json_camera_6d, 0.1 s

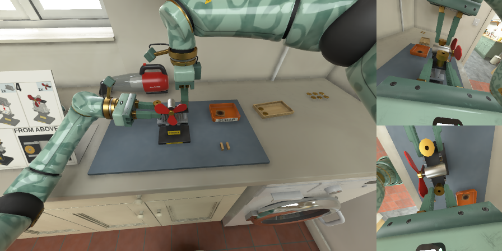R -11 -77 443, 1 70 72, -7 -72 69, 24. L -101 -48 463, 99 4 16, 9 71 -70, 32. Base. Head -5 46. Camera 1353, 0 -69 -72
{"right": {"position": [-0.011, -0.077, 0.443], "rotation": [-0.998, 0.056, -0.040, -0.068, -0.716, 0.695], "gripper": 0.024}, "left": {"position": [-0.101, -0.048, 0.463], "rotation": [0.138, -0.704, -0.697, 0.086, 0.710, -0.699], "gripper": 0.032}, "base": [0.000, 0.000, 0.000], "head": [-0.080, 0.802]}

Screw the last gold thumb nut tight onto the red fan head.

{"right": {"position": [-0.011, -0.077, 0.442], "rotation": [-0.894, -0.321, 0.312, 0.448, -0.646, 0.618], "gripper": 0.000}, "left": {"position": [-0.101, -0.049, 0.463], "rotation": [0.139, -0.704, -0.696, 0.087, 0.709, -0.700], "gripper": 0.000}, "base": [0.000, 0.000, 0.000], "head": [-0.080, 0.801]}
